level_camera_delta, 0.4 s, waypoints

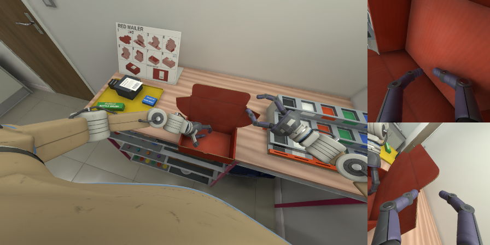R 266 403 338, -65 4 76, 47 -76 45, 44, tips 0 -31 146, 0 30 147. L 112 627 335, 65 74 20, -70 68 -21, 19, tips 0 16 144, 0 -19 146. Base. Head 17 57. Camera 1531, 0 84 54, 100 0 0

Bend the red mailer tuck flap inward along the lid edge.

R463500510509499493501t500500500i500499500 L496516498500500501541t500541505i500500500 B500500500
